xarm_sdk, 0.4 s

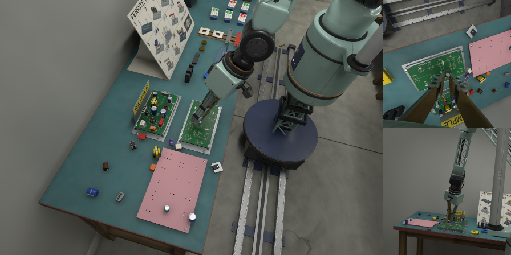R 484 536 70, 32 15 -93, 38 88 27, 15. Base. Camera 418 1045 772, 9 -54 -84, -96 -28 7
arm.set_servo_cartesian([484.0, 536.4, 70.4, 163.7, 13.2, 153.0])
arm.set_gripper_position(70)
base.move(0.0, 0.0, 0.0)

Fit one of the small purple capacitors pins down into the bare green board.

arm.set_servo_cartesian([494.5, 504.6, 69.6, 167.2, 0.4, 142.0])
arm.set_gripper_position(0)
base.move(0.0, -0.1, 0.0)
